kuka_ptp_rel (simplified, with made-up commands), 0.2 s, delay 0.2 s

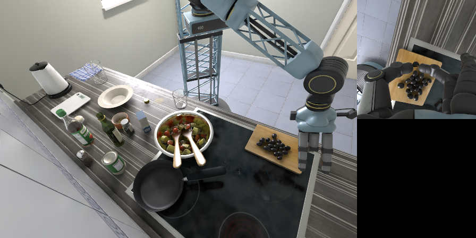R joints 20 75 54 73 118 -49 -111, 918 154 72, 17 15 -97, 87 -48 7, 12, tips 0 -20 158, 30 111 167, 0 15 160, -30 111 167. Torso joints 689. Camera 1183 -305 635, -68 1 -73, 16 98 -13

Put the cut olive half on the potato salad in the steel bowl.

PTP_REL {A1 2.89, A2 -4.43, A3 -2.42, A4 5.37, A5 0.53, A6 2.83, A7 7.32}
GRIP(0.0)
SET_torso({t1 -1.5})
